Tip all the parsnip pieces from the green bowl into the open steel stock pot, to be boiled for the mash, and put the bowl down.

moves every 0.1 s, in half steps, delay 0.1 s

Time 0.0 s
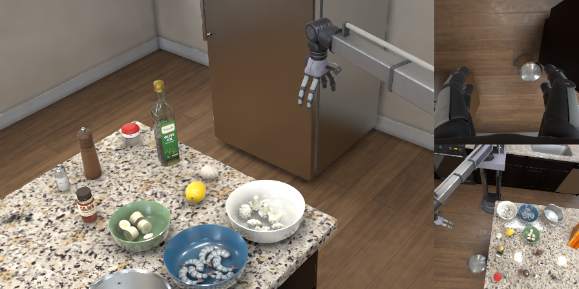C534 R568777718500600500433500426126t518426647i518574647m482574647r482426647e581715696

hold
R490500490500500502500t500506500i500494500m500494500r500506500
R475500476501502506500t500512500i500489500m500489500r500511500
R454500454502504512500i500489500m500489500r500511500
R437498437503506516500t500509499i500489499m500489499r500511499
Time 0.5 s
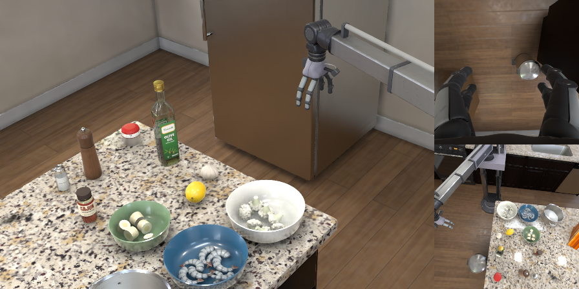C534 R563777713496600501432498427111t518437647i518564647m482564647r482436647e578715691

R427496427503508518500t500506500i500489500m500489500r500511500
R424496423502508520500t500505500i500489500m500489500r500511500
R426494423500510520500t500506500i500488500m500488500r500512500
R427492421500510520500t500507500i500489500m500489500r500511500
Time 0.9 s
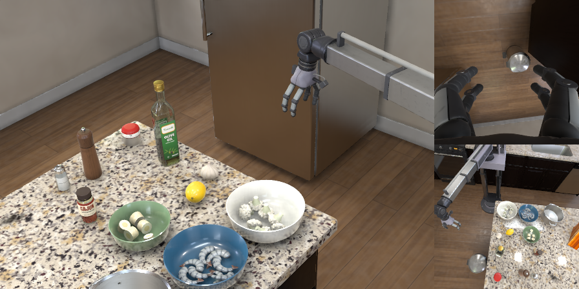C534 R547776697483598503428490431091t518444647i518551647m482551647r482449647e572715675

R430490422500508520500t500508500i500489500m500489500r500511500
R429488420498508523500t500508500i500488500m500488500r500512500
R429488420498510523500t500508500i500488500m500488500r500512500
R431486418496510521500t500509500i500488500m500488500r500512500
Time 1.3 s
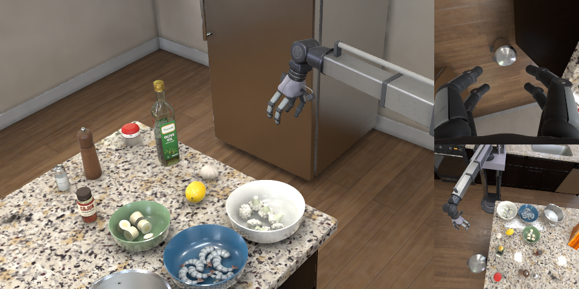C534 R532774681468595505426479436068t518454647i518537647m482537647r482462647e567715659

R430484416496510521500t500509500i500488500m500488500r500512500
R433482417494510522500t500510500i500489500m500489500r500511500
R435482419494510522500t500512500i500494500m500494500r500506500
R435480417492508522500t500512500i500496500m500496500r500504500
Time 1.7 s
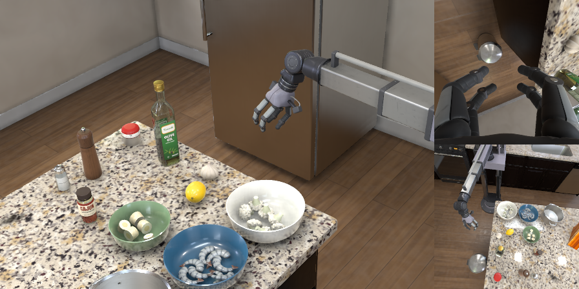C534 R517770664455589504426465442043t518466647i518525647m482525647r482475647e562715643

R437478417492508522500
R437478417490510522500t500507498i500486496m500486496r500514496
R436478415490510520500t500502500i500499500m500499500r500501500
R439478416490508520500t500505499i500494498m500494498r500506498
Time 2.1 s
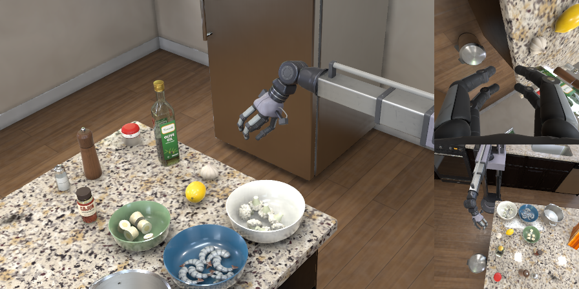C534 R504766646443582502428451450025t518475646i518517645m482517645r482483645e558715629

R438476414488508521500t500502501i500506502m500506502r500494502
R440476414485508519500i500504501m500504501r500496501
R443476415485506517500
R442476413487506517500
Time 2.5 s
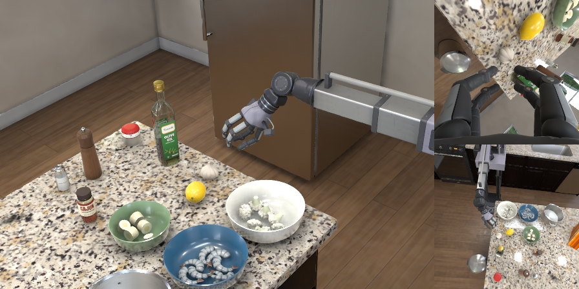C534 R491761629432574499433438459028t518477647i518522647m482522647r482478647e552715615

R440474412485506517500
R442474412485506517500
R445476415485504515500
R444478413484504513500
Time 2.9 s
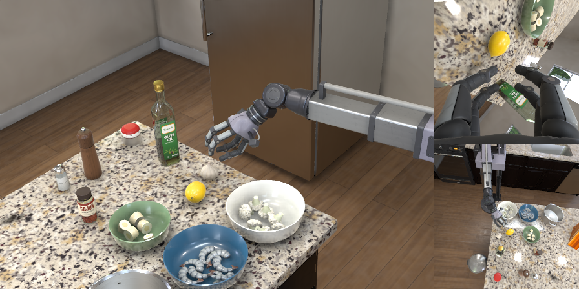C534 R477755608424564494440426470029t518477647i518523647m482523647r482477647e546715601

R444478411482504512500
R443478409482502512500
R445478409484502511500
R448480410483502509500
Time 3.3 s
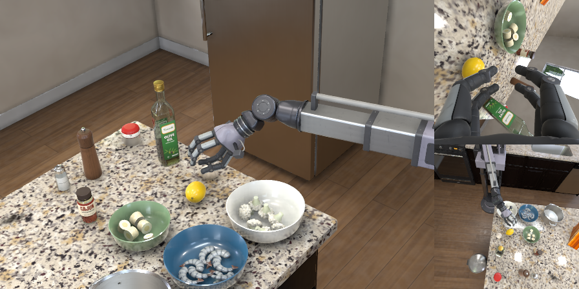C534 R466751591419558489445419480029t518477647i518523647m482523647r482477647e539715587

R452482414483500507500
R459486428487498507500
R469488447491500506500
R477492458493500504500
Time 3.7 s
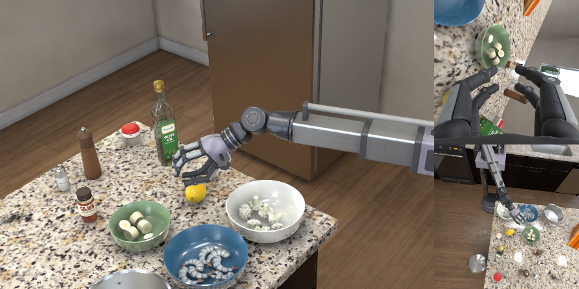C534 R457748576416553484449415488029t518477647i518523647m482523647r482477647e532715577

R487496474
hold
hold
hold
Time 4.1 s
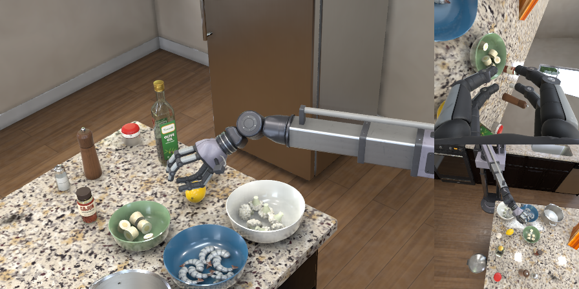C534 R456747572416552483449414489029t518477647i518523647m482523647r482477647e531715574

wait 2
R500510500e500512502
R500528500e500528502
R500546500e498542500
R498556500e496548501
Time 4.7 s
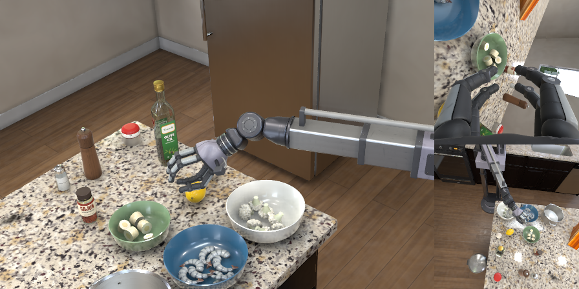C534 R456751572416552483449415489029t518477647i518523647m482523647r482477647e531720574

R500556500e496546501
R500552500e498546500
R500542500e502546502
R500524500e502530502
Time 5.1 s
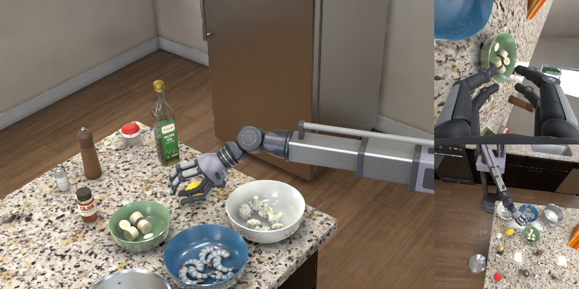C534 R456761572417553483448415489029t518477647i518523647m482523647r482477647e530730574

hold
hold
hold
hold
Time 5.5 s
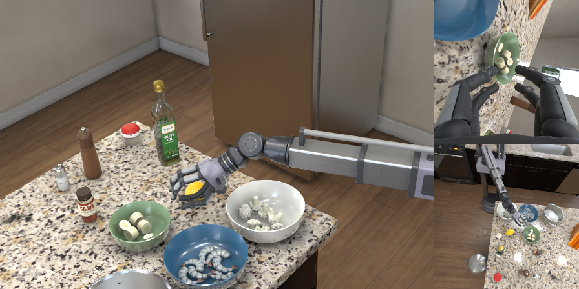C534 R456763572416552483449414489029t518477647i518523647m482523647r482477647e531731574

R491510496501500494500
R480522492502502487500
R471536489502506479500
R469548488504508471500
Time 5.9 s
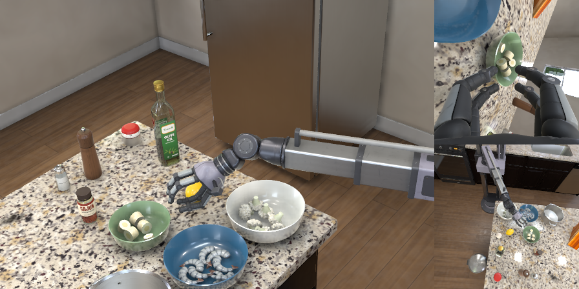C534 R452768571421559485442419490029t518477647i518523647m482523647r482477647e525731572

R471554487506506466500
R474554491507504464500t500503500i500497500m500497500r500503500
R480548494506502466500t500505500i500495500m500495500r500505500
R485538497505500473500t500505500
